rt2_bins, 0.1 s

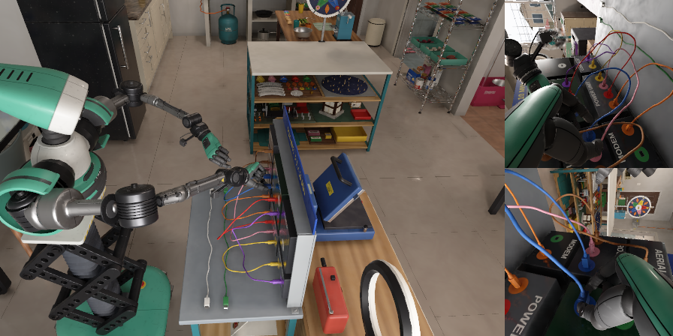R 682 63 991, 76 2 -65, -2 100 1, 4, tips 15 34 124, 16 60 126, 7 45 63, -10 43 56, -22 41 50. L 544 210 989, 76 0 -64, -1 100 0, 16, tips 15 -25 125, 15 -69 126, 6 -43 74, -10 -40 66, -21 -39 60. Base. Camera 566 -889 1840, 5 78 -62, 100 -6 2

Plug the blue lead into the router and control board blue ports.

0 128 128 128 128 128 128 255 128 130 127 128 126 127 128 128 128 128 128 128 128 128 128 128 128 128 128 128 128 214 128 128 128 128 128 128 128 128 128 128 128 128 128 128 128 128 128 128
